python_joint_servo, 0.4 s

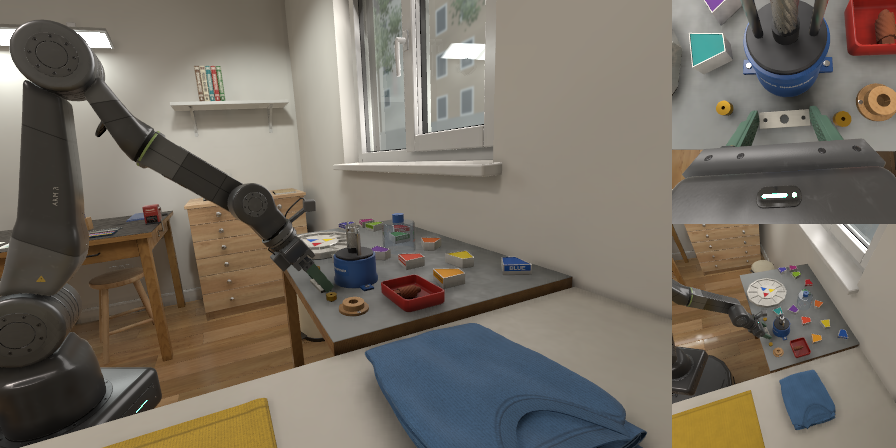R joints -31 24 104 -4 18 5, 530 206 17, 49 28 -83, 49 -87 0, 73. Torso joints 245. Camera 652 -452 280, -11 97 -21, 99 10 -8
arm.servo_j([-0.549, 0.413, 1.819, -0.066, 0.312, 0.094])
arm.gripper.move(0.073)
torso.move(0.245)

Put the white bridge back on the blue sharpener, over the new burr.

arm.servo_j([-0.549, 0.333, 1.748, -0.051, 0.465, 0.080])
arm.gripper.move(0.063)
